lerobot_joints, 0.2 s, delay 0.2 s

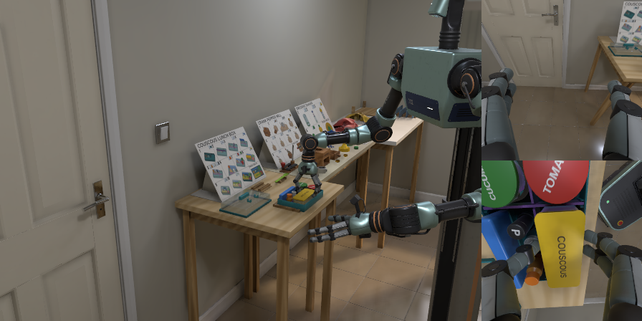R joints 0 26 84 30 -84 -144, 418 -393 906, 2 6 -100, -78 63 3, 57, tips 0 -38 145, 12 37 146, -12 37 146. L joints -6 36 88 105 -39 9, 560 312 1082, 75 -58 -32, -62 -78 -4, 126, tips 0 75 145, 12 -74 147, -12 -74 147. Torso joints 934. Base. Camera 935 1459 1661, -11 -95 -30, -99 12 -1
{"right_j1.pos": 0.2, "right_j2.pos": 26.4, "right_j3.pos": 83.9, "right_j4.pos": 30.2, "right_j5.pos": -83.8, "right_j6.pos": -144.1, "right_grip.pos": 46, "right_thumb_x.pos": 0.0, "right_thumb_y.pos": -37.9, "right_thumb_z.pos": 145.2, "right_index_x.pos": 11.5, "right_index_y.pos": 36.6, "right_index_z.pos": 146.4, "right_middle_x.pos": -11.5, "right_middle_y.pos": 36.6, "right_middle_z.pos": 146.5, "left_j1.pos": -5.9, "left_j2.pos": 35.7, "left_j3.pos": 88.4, "left_j4.pos": 105.1, "left_j5.pos": -39.1, "left_j6.pos": 9.4, "left_grip.pos": 100, "left_thumb_x.pos": 0.0, "left_thumb_y.pos": 75.1, "left_thumb_z.pos": 145.4, "left_index_x.pos": 11.5, "left_index_y.pos": -74.1, "left_index_z.pos": 146.5, "left_middle_x.pos": -11.5, "left_middle_y.pos": -74.1, "left_middle_z.pos": 146.5, "t1.pos": 934.1, "forward.pos": 0.0, "left.pos": 0.0, "turn_left.pos": 0.0}

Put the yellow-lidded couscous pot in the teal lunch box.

{"right_j1.pos": 0.3, "right_j2.pos": 26.4, "right_j3.pos": 83.7, "right_j4.pos": 30.4, "right_j5.pos": -83.7, "right_j6.pos": -144.2, "right_grip.pos": 52, "right_thumb_x.pos": 0.0, "right_thumb_y.pos": -41.4, "right_thumb_z.pos": 145.2, "right_index_x.pos": 11.5, "right_index_y.pos": 40.6, "right_index_z.pos": 146.4, "right_middle_x.pos": -11.5, "right_middle_y.pos": 40.6, "right_middle_z.pos": 146.5, "left_j1.pos": -6.0, "left_j2.pos": 35.7, "left_j3.pos": 88.5, "left_j4.pos": 105.1, "left_j5.pos": -39.1, "left_j6.pos": 9.4, "left_grip.pos": 100, "left_thumb_x.pos": 0.0, "left_thumb_y.pos": 75.2, "left_thumb_z.pos": 145.4, "left_index_x.pos": 11.5, "left_index_y.pos": -74.1, "left_index_z.pos": 146.5, "left_middle_x.pos": -11.5, "left_middle_y.pos": -74.1, "left_middle_z.pos": 146.5, "t1.pos": 934.1, "forward.pos": 0.0, "left.pos": -0.1, "turn_left.pos": 0.0}
